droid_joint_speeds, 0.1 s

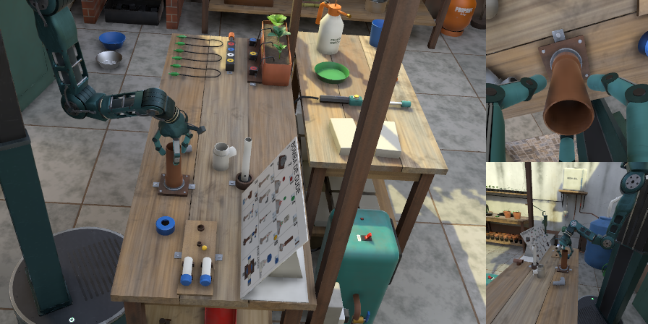R joints 48 1 112 34 -92 124, 343 -202 144, -2 -1 -100, -96 -27 2, 57, tips 0 -37 152, 32 18 152, -32 18 152. Torso joints 792. Base. Camera -169 -1426 1253, 41 64 -65, 87 -48 7

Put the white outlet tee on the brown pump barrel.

[-0.03, 0.07, 0.40, 0.11, -0.29, 0.07, 0.58, 0.000, -0.012, 0.005, 0.000, 0.000, 0.000, 0.000, 0.000, 0.000, 0.000, 0.000, 0.000, 0.00]
